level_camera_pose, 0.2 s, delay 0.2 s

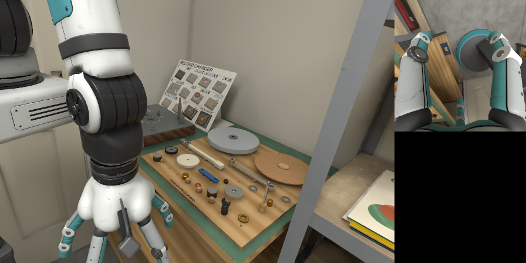R -94 337 264, 1 100 2, -87 0 50, 158, tips 0 -90 147, 85 -28 147, 53 73 147, -53 73 147, -85 -28 147. Base. Camera 436, 3 41 91, 100 -8 0
R477584316501600502413500550158t500500500i500500500m500500500r500500500l500500500 B500500500

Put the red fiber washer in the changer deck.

R477594316
